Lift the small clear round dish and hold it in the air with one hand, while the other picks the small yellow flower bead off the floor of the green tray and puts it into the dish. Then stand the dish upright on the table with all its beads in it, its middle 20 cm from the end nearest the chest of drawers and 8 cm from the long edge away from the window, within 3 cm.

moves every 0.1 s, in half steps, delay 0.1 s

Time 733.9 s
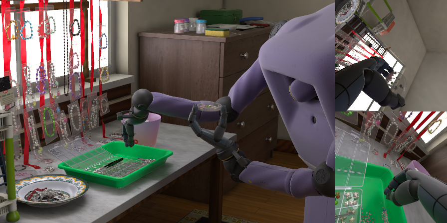C514 R470643721501600502465498594000t516539604i526543606m507543606e554611711 L532590623500400500600500494060t517497606i526422607m507422607e605621573

hold
hold
hold
hold
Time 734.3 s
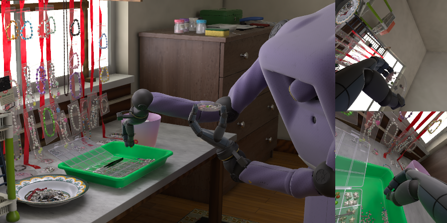C514 R470643721501600502465498594000t516539604i526543606m507543606e554611711 L532590623500400500600500494060t517497606i526422607m507422607e605621573

hold
hold
hold
hold
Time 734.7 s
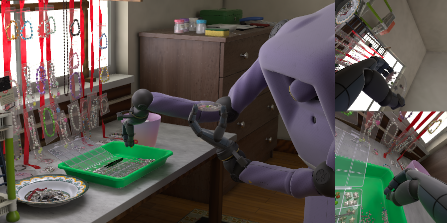C514 R470643721501600502465498594000t516539604i526543606m507543606e554611711 L532590623500400500600500494060t517497606i526422607m507422607e605621573

hold
hold
hold
hold
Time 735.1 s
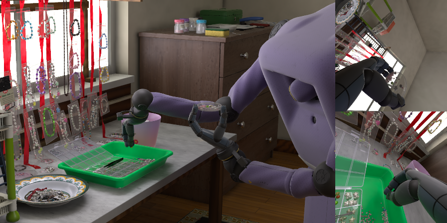C514 R470643721501600502465498594000t516539604i526543606m507543606e554611711 L532590623500400500600500494060t517497606i526422607m507422607e605621573

hold
Lt499490500
hold
hold
